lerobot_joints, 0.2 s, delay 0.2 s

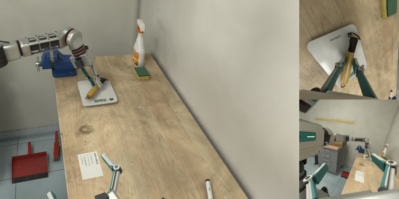R joints 46 24 -18 109 -90 96 -90, 449 -52 1149, -28 96 -7, 89 29 34, 144. L joints 80 74 -69 63 -107 89 16, 616 676 934, 38 -19 -90, 74 -52 42, 26. Torso joints 254. Camera 417 -552 1753, 30 75 -58, 95 -31 9
{"right_j1.pos": 45.6, "right_j2.pos": 24.0, "right_j3.pos": -18.0, "right_j4.pos": 108.9, "right_j5.pos": -89.7, "right_j6.pos": 95.6, "right_j7.pos": -89.9, "right_grip.pos": 100, "left_j1.pos": 79.9, "left_j2.pos": 73.6, "left_j3.pos": -69.2, "left_j4.pos": 63.2, "left_j5.pos": -107.3, "left_j6.pos": 89.3, "left_j7.pos": 16.4, "left_grip.pos": 18, "t1.pos": 253.9}

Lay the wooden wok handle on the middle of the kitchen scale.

{"right_j1.pos": 45.5, "right_j2.pos": 24.0, "right_j3.pos": -18.0, "right_j4.pos": 109.0, "right_j5.pos": -89.7, "right_j6.pos": 95.6, "right_j7.pos": -89.9, "right_grip.pos": 100, "left_j1.pos": 79.2, "left_j2.pos": 73.6, "left_j3.pos": -69.1, "left_j4.pos": 63.2, "left_j5.pos": -106.9, "left_j6.pos": 88.6, "left_j7.pos": 16.5, "left_grip.pos": 0, "t1.pos": 254.0}
